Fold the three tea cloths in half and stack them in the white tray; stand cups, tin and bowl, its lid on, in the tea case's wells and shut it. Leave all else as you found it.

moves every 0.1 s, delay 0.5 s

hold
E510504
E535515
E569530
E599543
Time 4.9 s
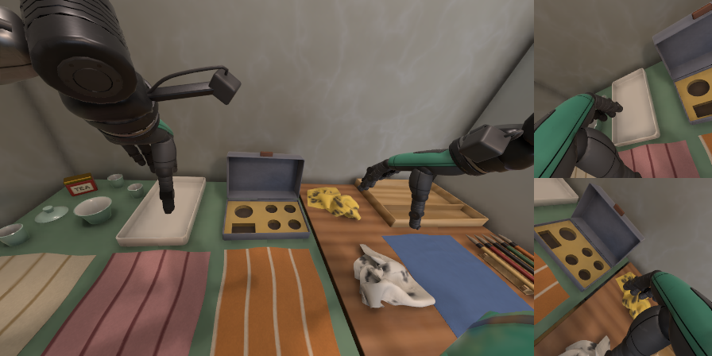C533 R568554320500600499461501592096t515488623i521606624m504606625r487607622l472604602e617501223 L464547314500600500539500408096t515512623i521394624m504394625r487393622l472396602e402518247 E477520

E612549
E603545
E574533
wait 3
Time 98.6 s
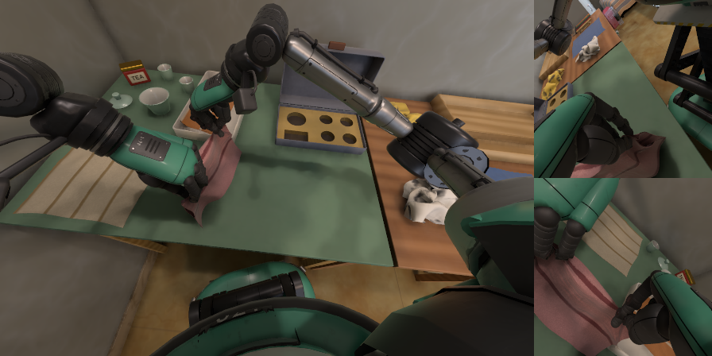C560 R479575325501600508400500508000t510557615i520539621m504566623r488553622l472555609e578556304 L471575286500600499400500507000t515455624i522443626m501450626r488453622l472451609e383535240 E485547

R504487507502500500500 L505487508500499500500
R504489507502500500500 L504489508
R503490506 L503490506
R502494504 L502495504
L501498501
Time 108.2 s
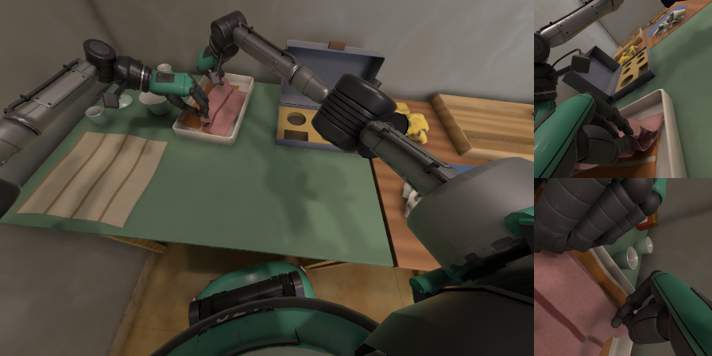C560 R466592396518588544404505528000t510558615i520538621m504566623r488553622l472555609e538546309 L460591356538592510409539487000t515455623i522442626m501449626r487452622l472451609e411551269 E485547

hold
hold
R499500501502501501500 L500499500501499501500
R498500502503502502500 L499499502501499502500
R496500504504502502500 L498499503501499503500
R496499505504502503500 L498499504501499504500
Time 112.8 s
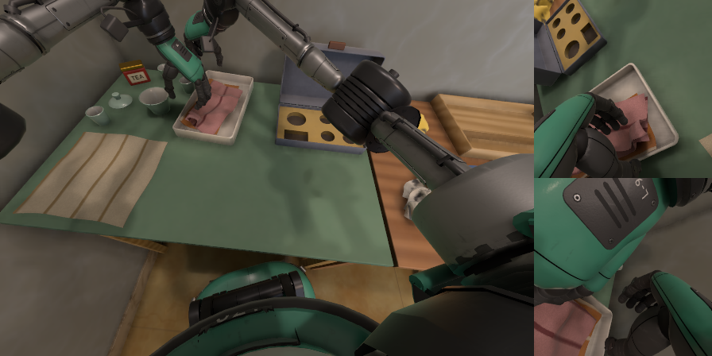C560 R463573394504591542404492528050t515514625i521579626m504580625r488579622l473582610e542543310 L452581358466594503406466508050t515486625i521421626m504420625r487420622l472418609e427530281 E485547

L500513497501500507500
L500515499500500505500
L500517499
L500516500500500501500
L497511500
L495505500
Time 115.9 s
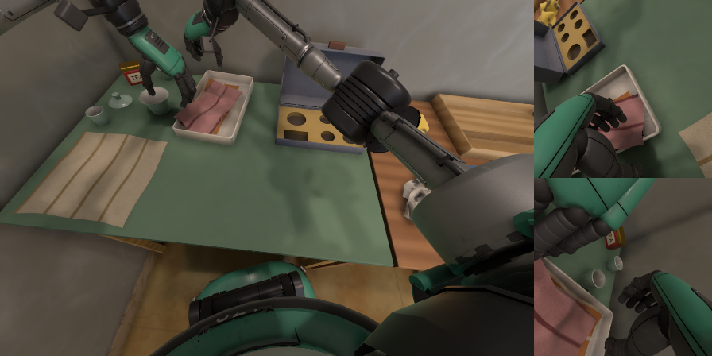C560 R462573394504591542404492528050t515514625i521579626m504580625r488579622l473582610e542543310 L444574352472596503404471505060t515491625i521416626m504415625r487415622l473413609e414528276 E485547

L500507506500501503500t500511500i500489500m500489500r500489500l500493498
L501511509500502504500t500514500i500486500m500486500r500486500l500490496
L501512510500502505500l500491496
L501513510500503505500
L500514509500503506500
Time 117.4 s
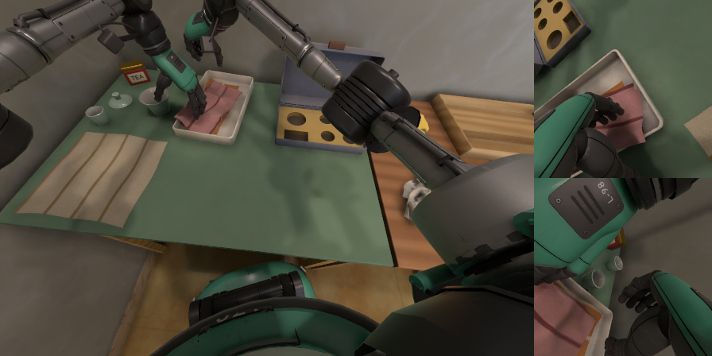C560 R462573394504591542404492528050t515514625i521579626m504580625r488579622l473582610e542543310 L445588358461592503409461512090t515506625i521401626m504401625r487401622l473403606e427532281 E485547

L506500501
L507500501
L508500501
L508499501
L508499501
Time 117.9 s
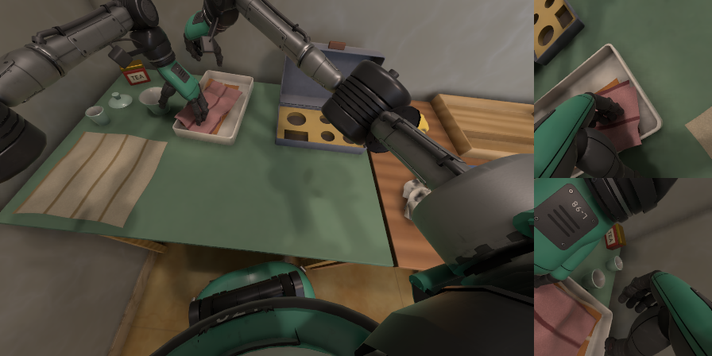C560 R462573394504591542404492528050t515514625i521579626m504580625r488579622l473582610e542543310 L446593358461592503409461512090t515506625i521401626m504401625r487401622l473403606e428535282 E485547

L508499502
L508500502
L508500501
L506500500
L505499500
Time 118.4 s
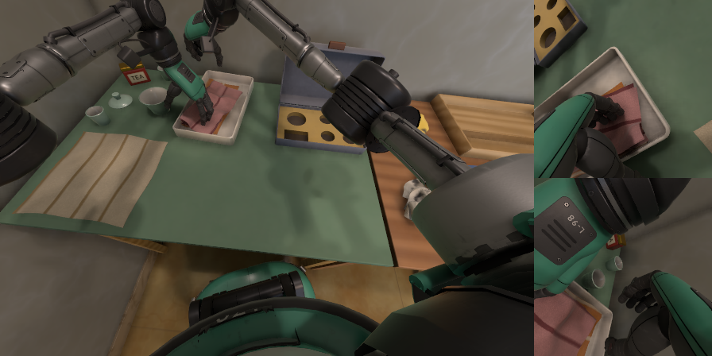C560 R462573394504591542404492528050t515514625i521579626m504580625r488579622l473582610e542543310 L449593358461592503409461513090t515506625i521401626m504401625r487401622l473403606e431535282 E485547

hold
hold
L500500500
hold
hold
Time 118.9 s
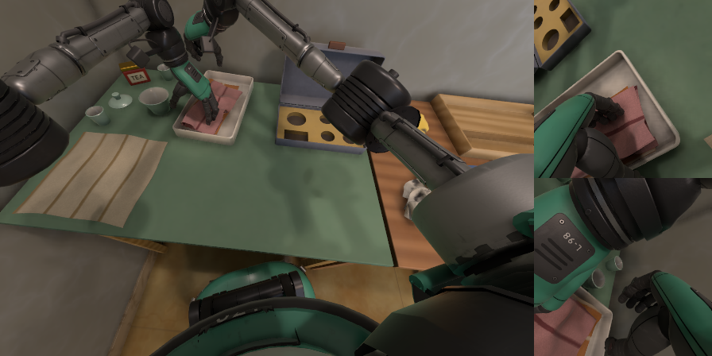C560 R462573394504591542404492528050t515514625i521579626m504580625r488579622l473582610e542543310 L453593359461592503409461512090t515506625i521401626m504401625r487401622l473403606e434534283 E485547

L500489499500498498500t500495500i500505500m500506500r500505500l500505502e493492499
L500478499501496496500t500489500i500510500m500511500r500510500
L500471498502493494500t500489500i500511500m500512500r500511500l500505502
L501472496502491492500t500490500i500510500m500505500r500510500l499505501
L500473494502488491500t500497500i500503500m500505500r500504500l499503500
L501474492502486490500t500497500i500503500r500503500
L501477490502485491500t500498500i500501500m500502500
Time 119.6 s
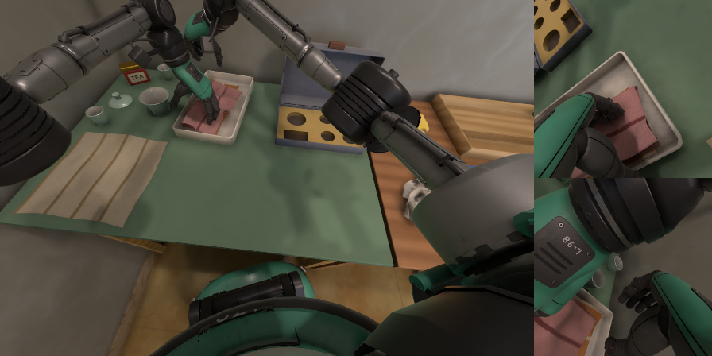C560 R462573394504591542404492528050t515514625i521579626m504580625r488579622l473582610e542543310 L453590359462593503408462511084t515503625i521404626m504404625r487403622l473407608e431532283 E485547

L502480489502485491500t501484499i500508500m500504500
L502484487502486491500t500501500i500499500m500501500
L503488486502487491500t500488498i500507499m500504499
L502492487502489493500t499507500i500497500m500499500
L502496489502491494500
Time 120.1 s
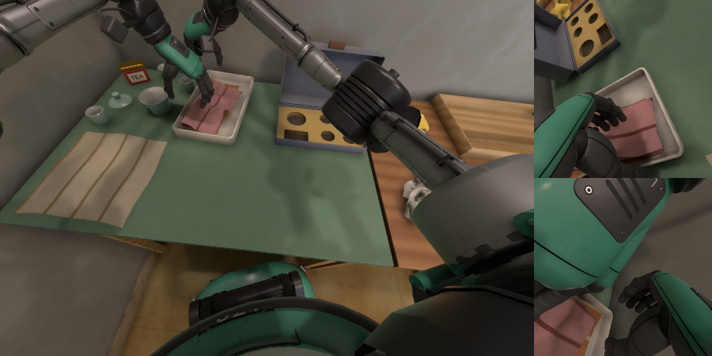C560 R462573394504591542404492528050t515514625i521579626m504580625r488579622l473582610e542543310 L454577356476597501403476492062t515492625i521415626m504415625r487414622l473416611e417530277 E485547

L502498493501494496500i500496500
hold
hold
hold
L500500500 E506498
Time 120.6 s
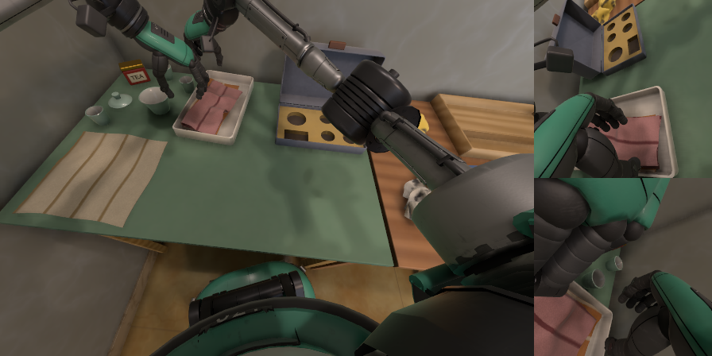C560 R463573394504591542404492528050t515514625i521579626m504580625r488579622l473582610e542543311 L456571350489599501405490470052t515485624i521419626m504417625r487415622l473417611e404532269 E485547

E525493
E553485
E587475
E618466
E643459
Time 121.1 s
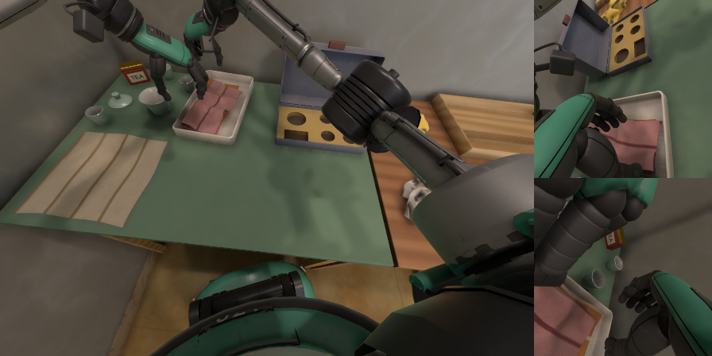C560 R463573394504591542404492528050t515514625i521579626m504580625r488579622l473582610e542543310 L456570349492600501406492466059t514491625i521416625m504416625r487415622l473417611e403532268 E485547

E661454
E669452
E668452
E657455
E637460
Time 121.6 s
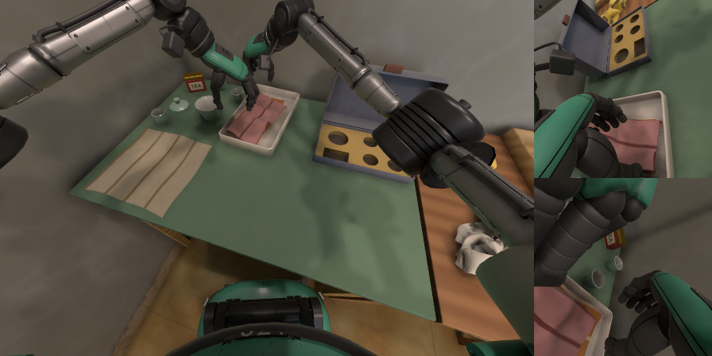C555 R520575396518591538419492558050t515514625i521579626m504580625r488579622l473582610e567545291 L499572356492600503400492499059t514491625i521416625m504416625r487415622l473417611e421534297 E505541

E610468
E576478
hold
hold
hold
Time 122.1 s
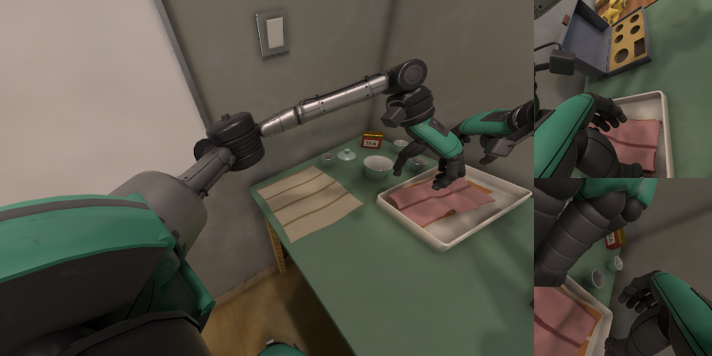C535 R635582328540591513487492599050t515514625i521579626m504580625r488579622l473582610e590552221 L591579316497600508432492573059t514491625i521416625m504416625r487415622l473417611e496541332 E553528

hold
hold
hold
hold
E495502
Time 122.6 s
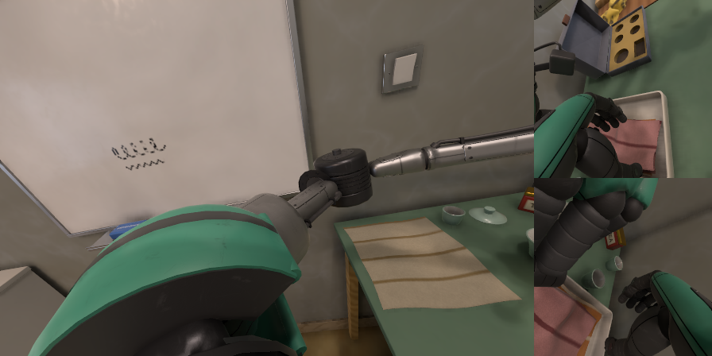C525 R660585278542591499521492597050t515514625i521579626m504580625r488579622l473582610e583555192 L615583281500600509459492591059t514491625i521416625m504416625r487415622l473417611e530545328 E572522

E476507
E447516
E412525
E380535
E355542
E341546
E337547
E345545
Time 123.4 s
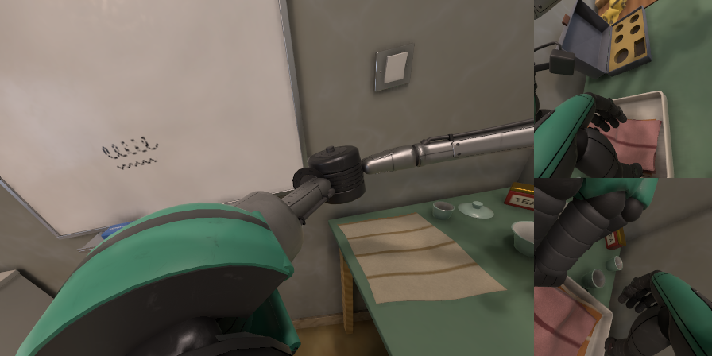C529 R654584295542591503510492599050t515514625i521579626m504580625r488579622l473582610e586554201 L609582293499600509450492586059t514491625i521416625m504416625r487415622l473417611e519543330 E566524

E363540
E392531
E428521
hold
hold
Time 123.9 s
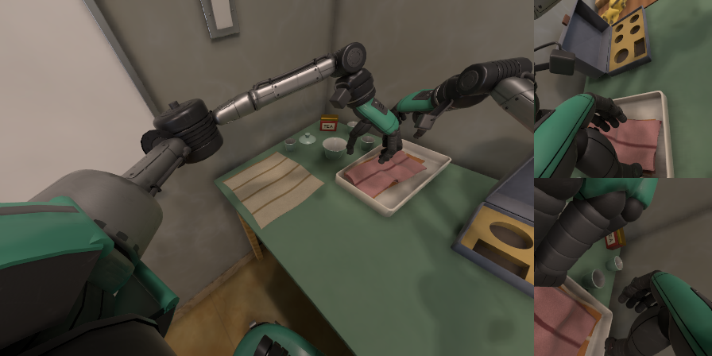C548 R569577381529591531441492580050t515514625i521579626m504580625r488579622l473582610e582547267 L537574350494600506405492530059t514491625i521416625m504416625r487415622l473417611e446536318 E523536

hold
hold
hold
hold
hold
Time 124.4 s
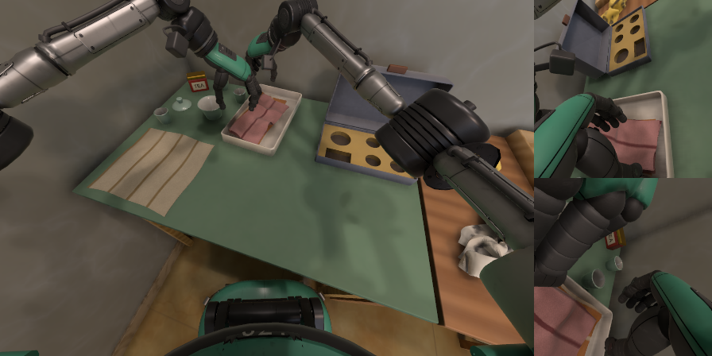C557 R496574397512591540412492546050t515514625i521579626m504580625r488579622l473582610e557544300 L481571355492600502401492485059t514491625i521416625m504416625r487415622l473417611e412533286 E497544

B500500505
B499501519
B498502538
B498504554
B497504565
B497505569
B497504566
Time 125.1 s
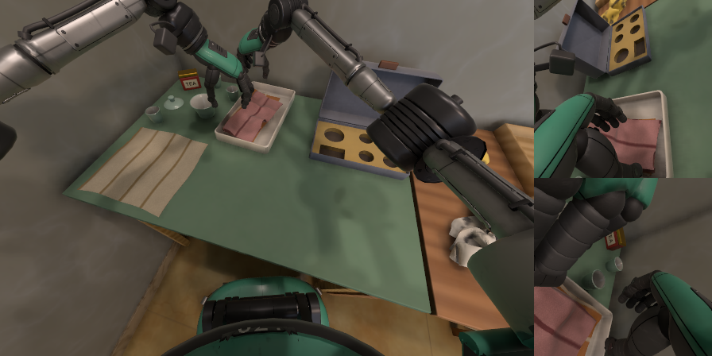C558 R494574397512591541411491545050t515514625i521579626m504579625r488579622l473582610e556544301 L479571355492600502402492484060t514491625i521416625m504416625r487415622l473417611e411533285 E496544

B498503556
B498502541
B499501522
hold
hold
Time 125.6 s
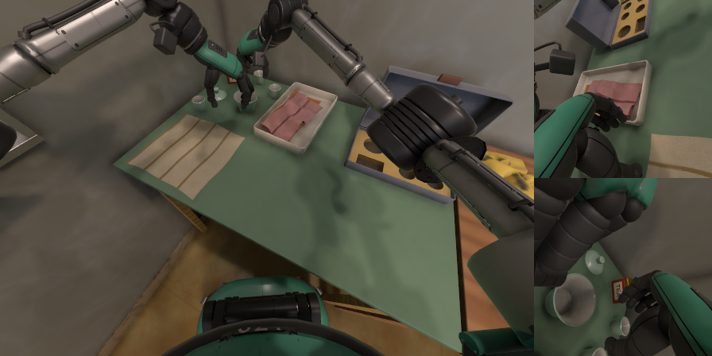C558 R494574397512591541411492545050t515514625i521579626m504580625r488579622l473582610e557544301 L479571355492600502402492484060t514491625i521416625m504416625r487415622l473417611e412533285 E496544

hold
hold
hold
R499499498499500500500t500496500i500503500m500503500r500504500l500503500 L498499497500497500500
R499499496497500500500t500495500i500505500m500505500r500505500l500504500 L497500494500493500500
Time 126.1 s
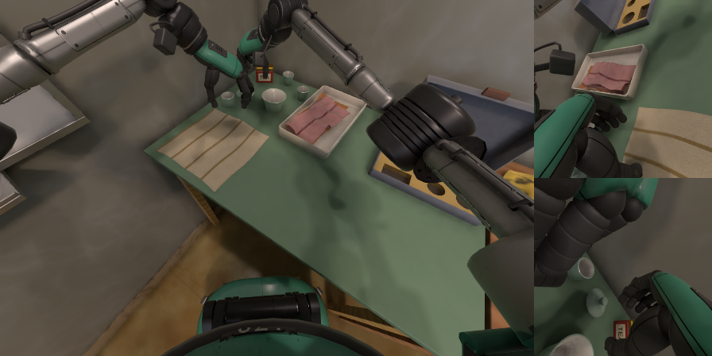C558 R494574397512591541411492545050t515514625i521579626m504580625r488579622l473582610e557544301 L479571355492600502402492484060t514491625i521416625m504416625r487415622l473417611e412533285 E496544

R497499495496500500500 L496500493500490499500
R496499494496500500500 L494500492500489499500
R496500493496500500500 L494500492500488499500
R497500493495501500500 L493501491500488500500
R496499492495501499500 L493500490500487500500
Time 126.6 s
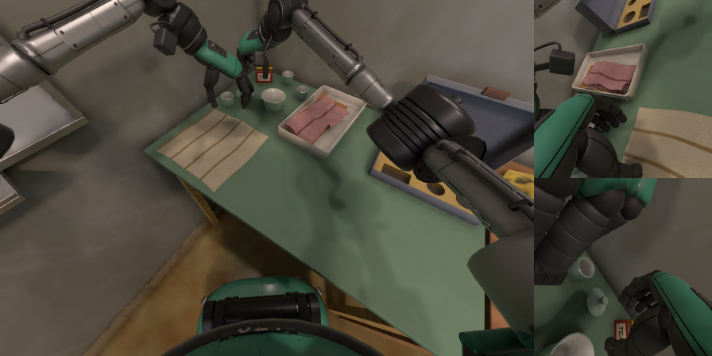C558 R494574397512591539411492545055t515512625i521582626m504582625r488582622l473585610e556543301 L479571354492600502402492480060t514491625i521416625m504416625r487415622l473417611e410533284 E496544

R495499492494500499500 L492500490500486499500
R495500492494500500500 L492501490500485499500
R495500492494500500500 L491502490499484499500
R495500491494501500500 L491502490499483499500
R494500491493500500500 L490502490500483499500e486495487
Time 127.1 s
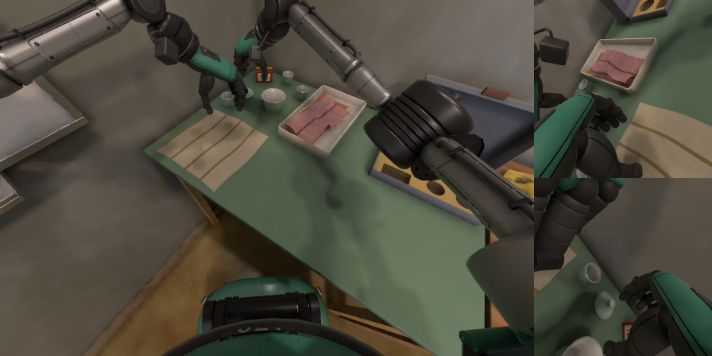C558 R492574393513594532412496547060t515510625i521584626m504584625r488584622l473586610e554542301 L476572349492600500408493461060t514491625i521416625m504416625r487415622l473417611e403533279 E496544

R493500491493500500500 L490502490500483500500
R493500491493500500500 L489501490500482500500
R494500490493501500500 L489502491500482499500
R494502490493501499500 L488503491500482499500
R494502490494500499500 L488504491499482499500
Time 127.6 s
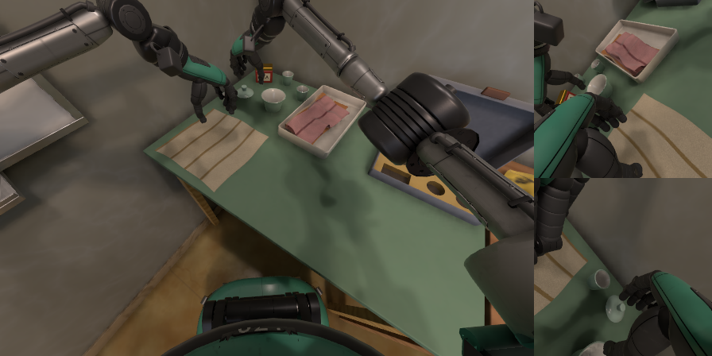C558 R489574389513597521412502547060t515510625i521584626m504584625r488584622l473586610e551540301 L471573344495600498423494437060t515491625i521416625m504416625r487415622l473417611e395533272 E496544

R493502490495500500500 L489504492499482499500
R493503490496500501500 L489504492499482500500
R493505490497500501500 L488505493499482500500
R493507490497500500500 L488506493498481500500
R493508491497500500500 L487508494498482500500e498498496
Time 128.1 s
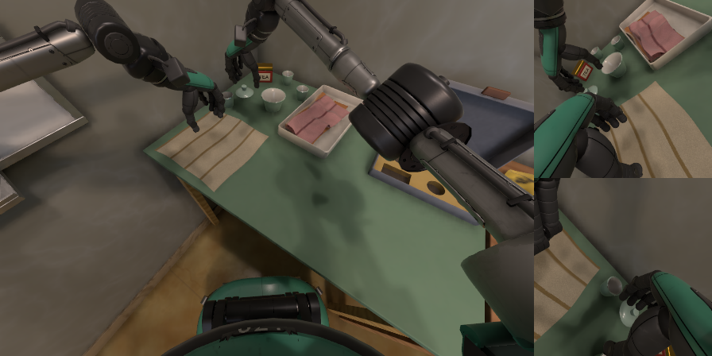C558 R486575384514599510412508547060t515510625i521584626m504584625r488584622l473586610e546537301 L466574340497600496446495416060t515491625i521416625m504416625r487415622l473417611e390532266 E496544

R492509491497500500500 L487509494498483501500
R492510491497500500500 L487509495498483501500
R492511490497500500500 L488511495497483500500
R493512491497501501500e501504500 L488511496498484500500
R493512492e502503501 L487511497498485500500
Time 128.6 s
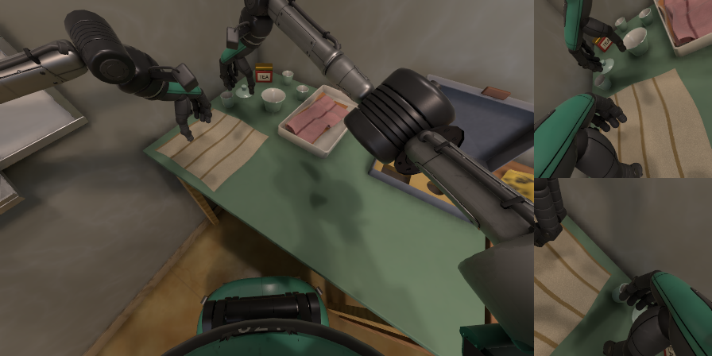C558 R482578379513599504412510546060t515510625i521584626m504584625r488584622l473586610e545539300 L460577336499600493475493403060t515491625i521416625m504416625r487415622l473417611e387532262 E496544

R493511493498500500500e501502500 L488511497498485501500
R493511492497500500500e498502500 L488511497498486501500
R494511493e498502500 L489512497499487500500
R494509494498500501500e499501499 L490510498499488500500
R494509493e499503500 L491510497499489500500
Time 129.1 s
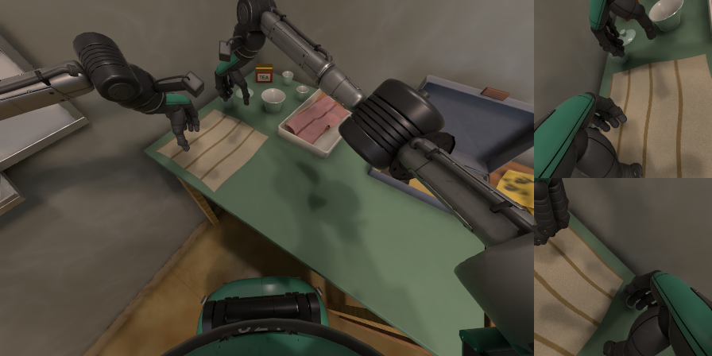C557 R479584374513599499412512547060t515510625i521584626m504584625r488584622l473586610e545542300 L453583334501599490503490401060t515491625i521416625m504416625r487415622l473417611e386533261 E496544

R495509494498500500500e498502499 L492508498499490501500
R496508496e499500500 L492507499499492500500
R498504498499500500500 L496504500499495500500
R499501499 L498502500
hold
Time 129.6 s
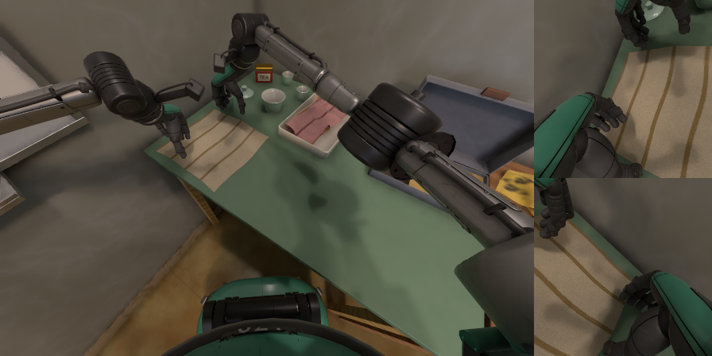C557 R475589371512599495412513546060t515510625i521584626m504584625r488584622l473586610e544543300 L448588333504599488525487404060t515491625i521416625m504416625r487415622l473417611e386535260 E496544

hold
R500502499 L500502499
R500505499 L500505499
R500508500e501500500 L500508500
R500509500e500498500 L500509500
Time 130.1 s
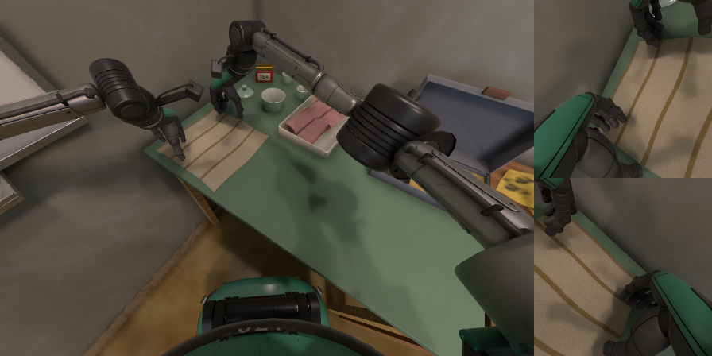C558 R474591369513599494412514546060t515510625i521584626m504584625r488584622l473586610e544543300 L446590333505599487533486407060t515491625i521416625m504416625r487415622l473417611e386535260 E496544

R500510500 L500511500
R500511500 L500511499
R500512500 L500511499
R500510500 L500509500
R500508500e501500500 L500508500
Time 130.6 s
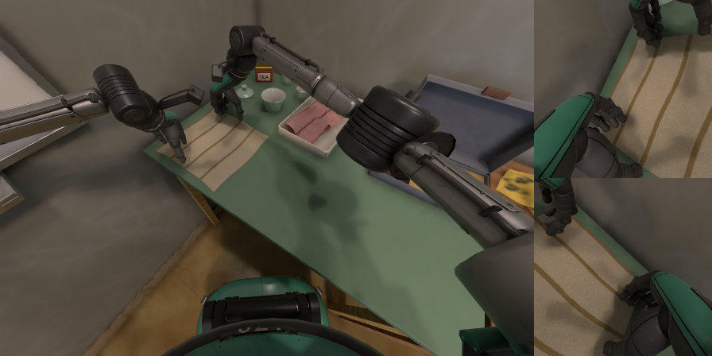C558 R474594369513599494412514546060t515510625i521584626m504584625r488584622l473586610e544543300 L446593333505599487533486407060t515491625i521416625m504416625r487415622l473417611e386536260 E496544

R501506500e502498501 L500507500
R501503500e501498501
hold
hold
hold
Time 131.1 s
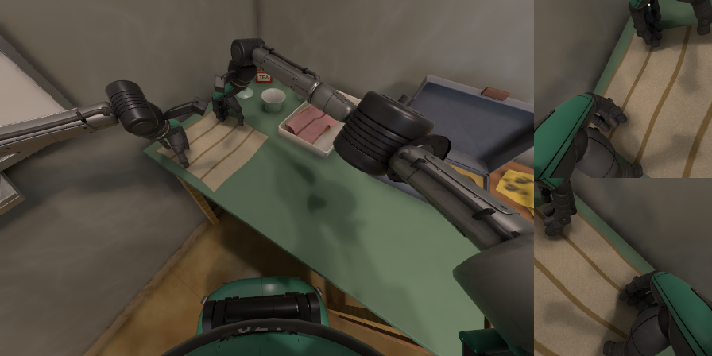C558 R474600369513599494412514546060t515510625i521584626m504584625r488584622l473586610e543544299 L446598333505599487533486407060t515491625i521416625m504416625r487415622l473417611e386538260 E496544

R501501499 L501501499
R502501499 L503501498
R504500498 L504501497
R505500497i500499499 L505501497i501500500
R505500497m500499500 L505501497
R505501497 L506501496m500501500
R505500497i500500501m500498500 L506501496
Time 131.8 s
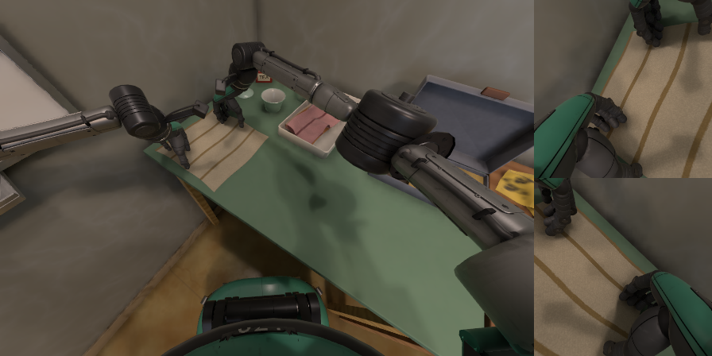C557 R474600369512599494412514546060t515510625i521585626m504585625r488584622l473586610e544544299 L446599333505599487533486407060t515491625i521416625m504416625r487415622l473417611e386538260 E496544

R506500497 L506501496
R505500497m500497500 L506501496i500502500
R505500497 L506501496m500502500
R503500497m500498500 L505501496
R503500498m500499500 L504500497
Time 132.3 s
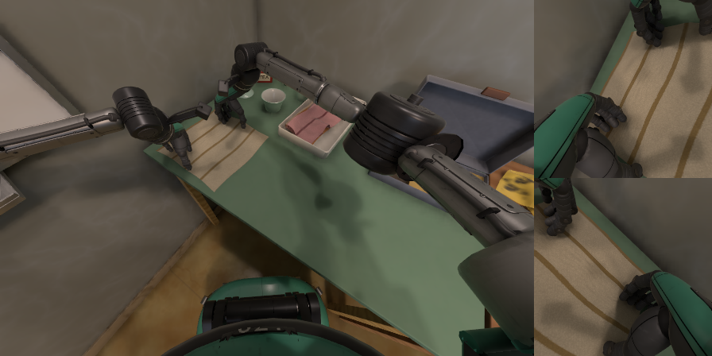C557 R476600368512599494412514546061t515509625i521584625m504586625r488584622l473586610e549545300 L448599331505599487533487407061t515491625i521415625m504415625r487415622l473417611e387539261 E496544

Ri500499499m500501500 L503500498i501502500
hold
Li500502500
hold
Li500502501
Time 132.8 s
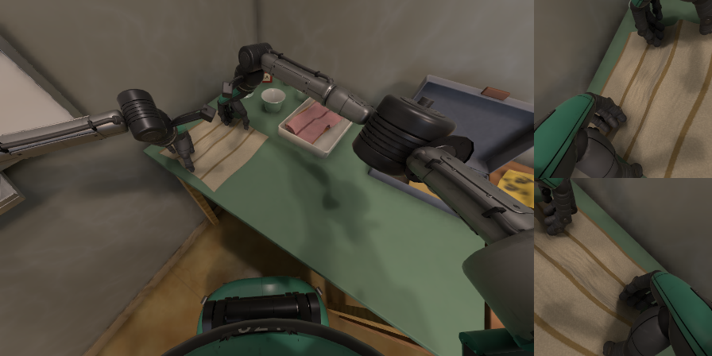C558 R478600366512599494412514546060t515509625i521585626m504583625r488584622l473586610e552546300 L450599330505599488533487407061t515491625i521415625m504415625r487415622l473417611e387539261 E496544

Rt500502499i500497500m500498500r500498500l500499500 Lt500498500i500504500m500503500r500502500l499495498
R500500499501500502500t500504500i500494501m500495500r500495500l500496500 L501500499502500501500t500495500i500505500m500505500r500505500l499498498
R500500499502500504500t500505500 L502501499504500501500m500505500
R501500499503500505500t500505500i500495500m500495500r500495500 L503501499505500502500t500496500i500505500m500505500r500505500e499497500
R502500499503500505500t500504500i500495500m500495500r500495500l500497500 L502501499505500502500t500496500i500505500m500505500r500505500l500503500
R501501499503500505500t500504500i500494500m500495500r500495500 L502500499505500502500t500496500i500505500m500505500r500505500l500506500
R501502500502500504500t500504500m500495500r500495500l500497500 L501501499505500501500t500496500i500505500m500505500r500505500
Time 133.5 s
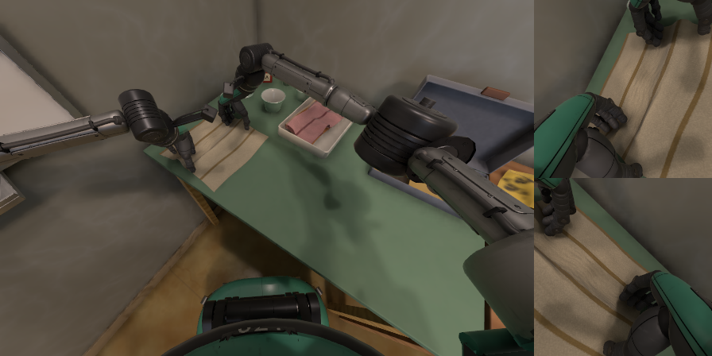C558 R479600366512599494412513546056t515511624i521581625m504582625r488582622l473585610e553546300 L451599330504599488533487406056t515489625i521419625m504418625r487417622l473415610e387539261 E496544

R500501500501500503500t500504500i500494500m500495500r500495500l500497500 L501501499503500501500t500496500i500505500m500505500r500506500l500504500
Rt500504500i500494500m500495500r500494500 Lt500496500i500505500m500505500r500506500l500505500
Rt500504500i500494500m500495500r500494500l500497500 L501500499t500495500i500505500m500505500r500506500l500505500
Rt500504500i500494500m500495500r500494500l500497500 Lt500495500i500505500m500505500r500506500l500505500
Rt500504500i500494500m500495500r500494500 L501500499t500495500i500505500m500505500r500506500l500505500
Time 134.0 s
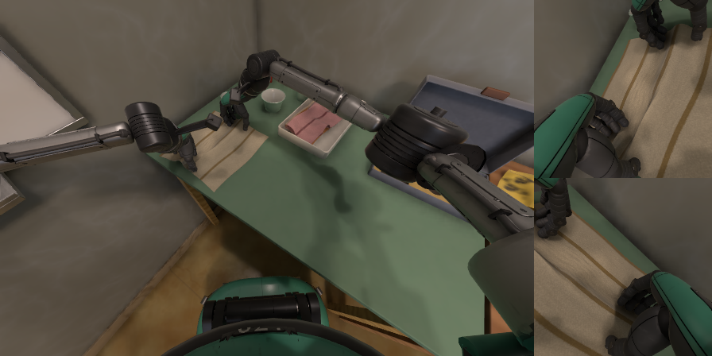C558 R479601366504600498411504546041t515517624i521573626m504574625r488575622l473580610e559549299 L451600330501600497533496406042t515483625i521426625m504426625r488424622l472420609e387539261 E496544

Rt500504500i500494500m500495500r500494500l500497500 L501500499t500495500i500505500m500505500r500506500l500505500
Rt500505500i500494500m500495500r500494500l500497500 Lt500495500i500505500m500505500r500506500l500505500
Rt500505500i500494500m500495500r500494500l500497500 Lt500495500i500506500m500505500r500506500l500505500
Rt500505500i500494500m500495500r500494500l500497500 Lt500494500i500506500m500505500r500506500l500505500
Rt500505500i500493500m500495500r500494500l500496500 Lt500494500i500506500m500506500r500506500l500505500
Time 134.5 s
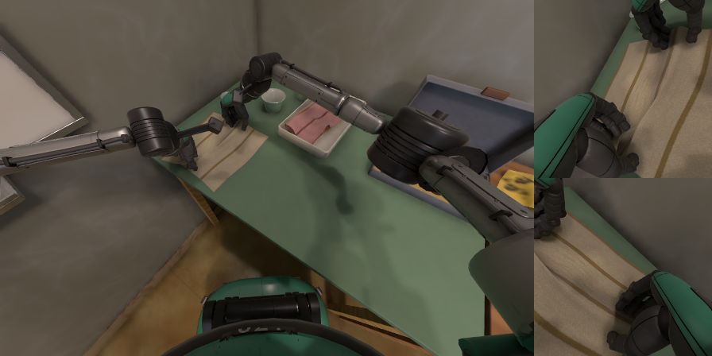C557 R479601366502600499411503546027t515523624i521564626m504567625r488566622l473575610e560550299 L452600329501600497533497406028t515477625i521433625m504433625r488434622l472427609e387539261 E496544

Rt499505500i500493499m500495500r500494500l500495500 Lt500494500i500506500m500506500r500506500l500505500
Rt499505500i500493499m500495500r500494499l500495500 Lt500494500i500506500m500506500r500506499l500505500
Rt500505500i500494499m500495500r500494499l500494500 Lt500494499i500507499m500506499r500506499l500505500
Rt500505500m500495500r500494500l500494500 Lt500493499i500507499m500506499r500506500l500505500
Rt500506500m500495500l500494499 Lt500493499i500507498m500507499r500505500l501505500
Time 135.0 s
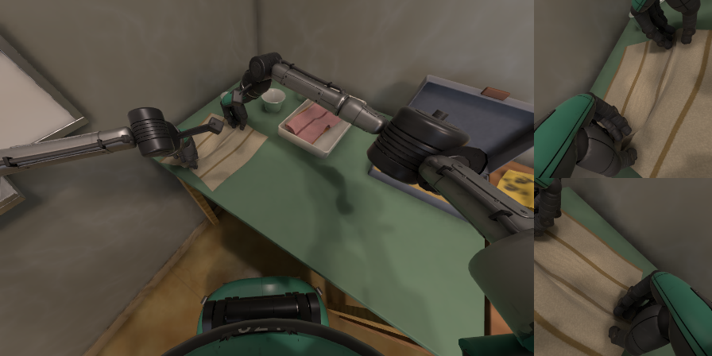C557 R479601366502600499411503546012t516530624i521555626m504559625r488557622l472571610e559550299 L452600329501600497533497406014t515469625i521441626m504440626r487443622l472435609e387539261 E496544

Rt500506500m500495500l500494499 Ll501505500
Rt500507499m500495499l500494500 Lt500497499i499504499l500506500
Rt500509499 Lt501483494i498509497m501505497l500507500
R500500501t501510499m500496499l500495500 Lt503468486i498517493m501509495
Rl501494500 Lt505458478i497523489m501512493
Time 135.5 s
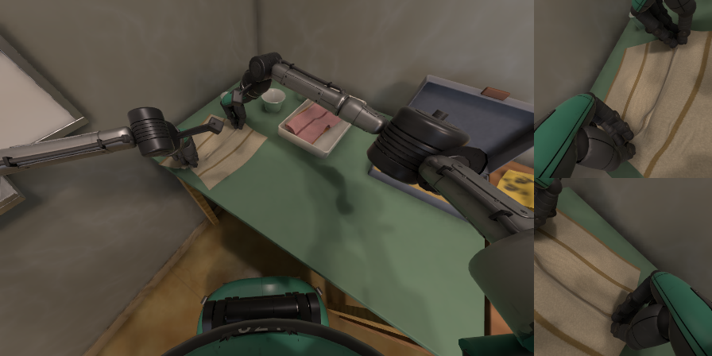C557 R479601366502600499411503546000t515536625i521546624m504552626r488548622l472562610e559550299 L452600329501600498533497406002t515465625i522448626m504447626r487452622l472443609e387539261 E496544

Rt502510497i500496499m500498499l501493500 Li499522489
Rt503525490i499488495m501493497 L499501500
Rt505539481i497480490m501490494 Lt505459478i498523489
Rt506542477i496477488m501488493
Ri495479489
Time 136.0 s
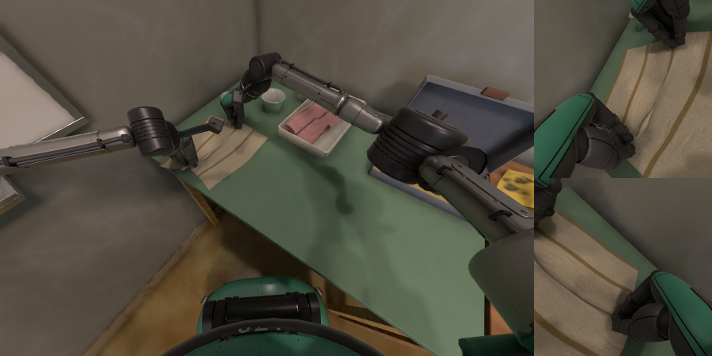C557 R479601366502600499411503546000t514539626i521549625m504548626r488547622l472554609e559550299 L452600329501600497533497406000t514464625i518450625m502449626r487453621l472451609e387539262 E496544

Rt501497500i498502500m498502499r500504500l500504500 Lt505459478i497524488m503509496
hold
hold
Rt503515494i499491497m501497498 Lt505458477m502510495
Rt503519492i499489496m501496498
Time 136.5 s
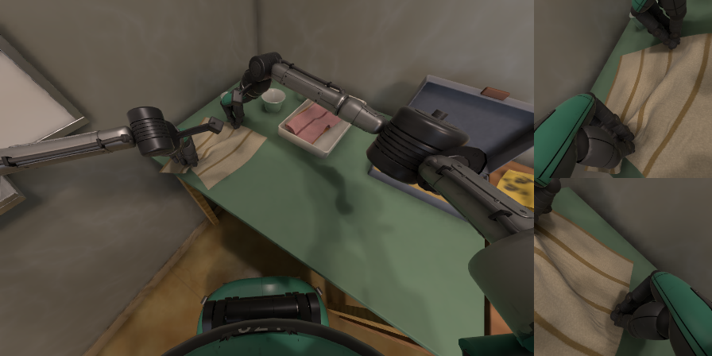C557 R479601366502600499411503546000t514547624i522548625m505548626r488547622l473549609e559550299 L452600329501600497533497406000t516462625i521450626m502453624r487453621l472451609e387539261 E496544

Rt502511496i500493498m500498499
Rt501501499i500498499m499500500
R500500500t501499500i500499499
Rt501499500i500500499
hold
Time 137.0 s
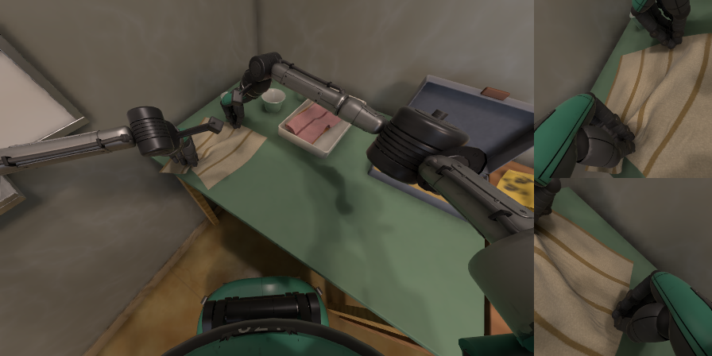C557 R479601366502600499411503546000t514545624i521551626m504550625r488551622l473553609e559550299 L452600329501600497533497406000t517462625i522450626m505452625r487453621l472451609e387539262 E496544

Rt501501499
hold
Rt501502499m501500500
Rt501504499m501499500
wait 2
Rt501503499
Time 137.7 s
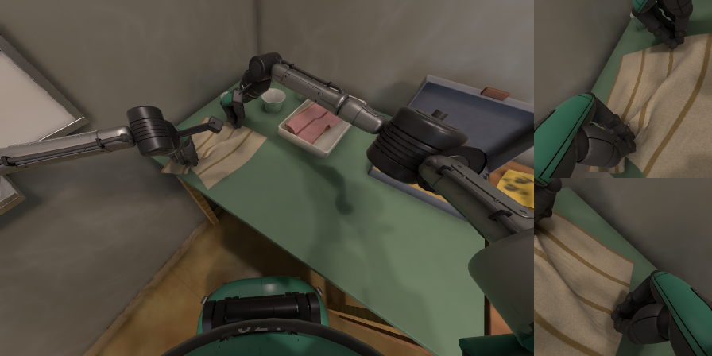C557 R479601366502600499411503546000t513541624i522549625m503550625r488551622l473553609e559550299 L452600329500600498533498406000t517462625i522450626m506452625r487453621l472451609e387539261 E496544

hold
hold
hold
hold
hold
hold
hold
Rt501503499
Ri501503501
hold
hold
Rm500499499
Ri500501500
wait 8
